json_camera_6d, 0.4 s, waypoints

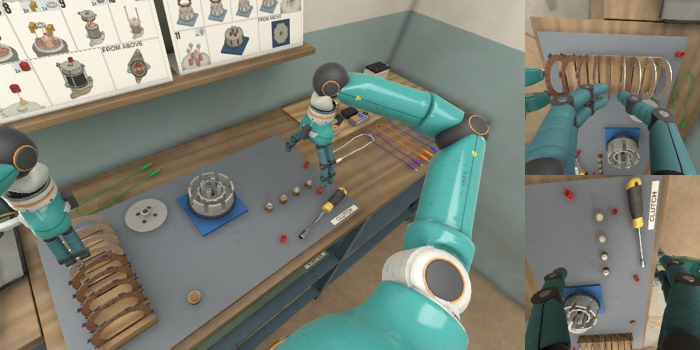R 118 -31 746, -9 69 72, 60 61 -52, 126, tips 0 -75 146, 12 74 146, -12 74 146. L -350 133 527, -9 68 72, -60 -62 51, 14, tips 0 16 145, 12 -15 147, -12 -15 147. Base. Camera 692, 9 -68 -73
{"right": {"position": [0.118, -0.031, 0.746], "rotation": [0.797, -0.386, 0.465, 0.598, 0.614, -0.515], "gripper": 0.126, "thumb": [0.000, -0.075, 0.146], "index": [0.012, 0.074, 0.146], "middle": [-0.012, 0.074, 0.146]}, "left": {"position": [-0.350, 0.133, 0.527], "rotation": [-0.798, 0.388, -0.462, -0.597, -0.619, 0.511], "gripper": 0.014, "thumb": [0.000, 0.016, 0.145], "index": [0.012, -0.015, 0.147], "middle": [-0.012, -0.015, 0.147]}, "base": [0.000, 0.000, 0.000]}

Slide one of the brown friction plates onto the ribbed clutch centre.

{"right": {"position": [0.117, -0.031, 0.746], "rotation": [0.797, -0.387, 0.464, 0.598, 0.613, -0.517], "gripper": 0.126, "thumb": [0.000, -0.075, 0.145], "index": [0.012, 0.074, 0.146], "middle": [-0.012, 0.074, 0.146]}, "left": {"position": [-0.346, 0.171, 0.574], "rotation": [-0.788, 0.396, -0.471, -0.609, -0.609, 0.508], "gripper": 0.014, "thumb": [0.000, 0.016, 0.146], "index": [0.012, -0.015, 0.147], "middle": [-0.012, -0.015, 0.147]}, "base": [0.000, 0.000, 0.000]}
